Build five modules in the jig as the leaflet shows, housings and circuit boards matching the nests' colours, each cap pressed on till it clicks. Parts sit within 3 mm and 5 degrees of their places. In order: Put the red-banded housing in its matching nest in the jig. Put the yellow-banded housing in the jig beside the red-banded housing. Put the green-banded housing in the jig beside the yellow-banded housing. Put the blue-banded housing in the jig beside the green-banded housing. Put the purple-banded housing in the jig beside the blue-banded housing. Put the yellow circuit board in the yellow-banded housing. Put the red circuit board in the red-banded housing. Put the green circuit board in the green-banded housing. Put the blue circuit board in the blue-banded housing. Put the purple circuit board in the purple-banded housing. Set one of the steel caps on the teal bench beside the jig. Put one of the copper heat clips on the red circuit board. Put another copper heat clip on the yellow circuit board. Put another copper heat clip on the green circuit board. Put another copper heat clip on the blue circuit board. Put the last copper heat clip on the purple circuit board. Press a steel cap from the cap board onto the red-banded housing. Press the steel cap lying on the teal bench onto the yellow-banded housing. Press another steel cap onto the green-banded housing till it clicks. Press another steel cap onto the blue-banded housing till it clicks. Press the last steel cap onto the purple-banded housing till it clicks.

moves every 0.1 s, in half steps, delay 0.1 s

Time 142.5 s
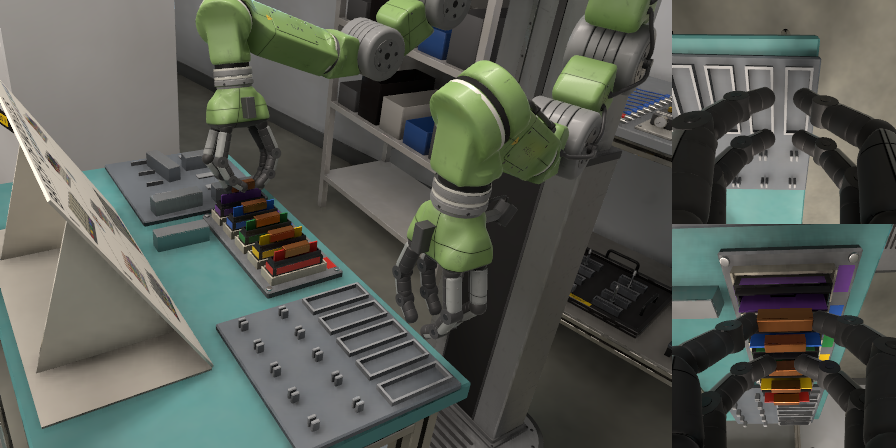C530 R475616471517595473585500553035t518476647i518527646m482514644r482487644e524574534 L538612390500600500552500414013t519514646i518485646m482485646r482515646e583575447

Rm500497499
Rt500511497i500485496m500498499r500502499
R501502502t500512496i500483495m500496498r500504498
Rt500514496i500480494m500494498r500506498
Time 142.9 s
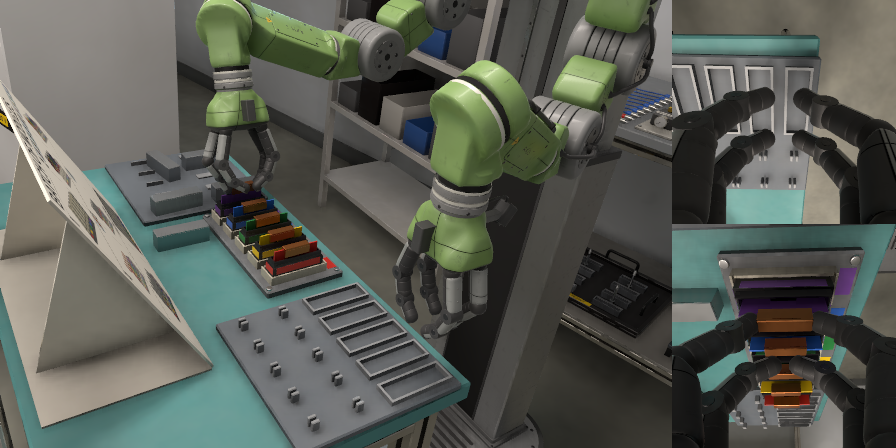C530 R474616471517595473585500553035t518476646i518527646m482510642r482491642e524574534 L538612390500600500552500414013t519514646i518485646m482485646r482515646e583575447

Rt500511497i500484496m500496499r500504499
Rt500504499i500495499m500501500r500499500
Rt500499500i500501500m500504501r500496501
Rt500498500i500501500m500505501r500495501
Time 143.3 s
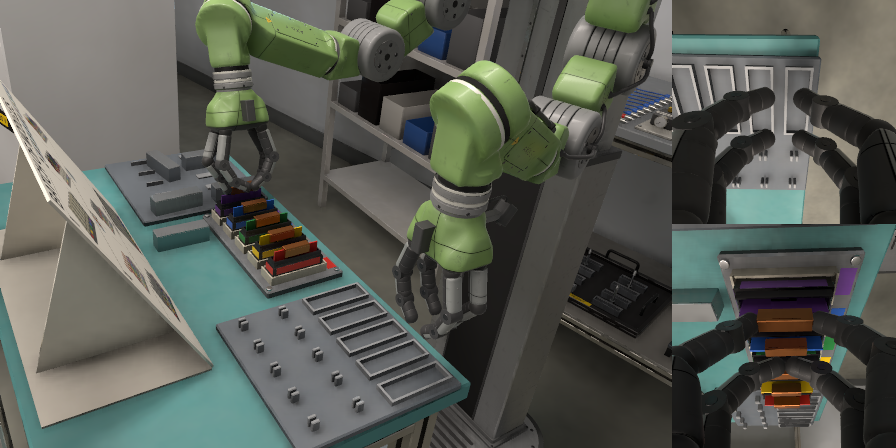C530 R474616471517595473585500553036t518475647i518527646m482509641r482492641e524574534 L538612390500600500552500414013t519514646i518485646m482485646r482515646e583575447

Rt500498500i500502500m500505501r500495501
Rt500497500i500502500m500504501r500496501
Rt500494500i500506500m500509501r500491501
Rt500492500i500509501m500514503r500484503
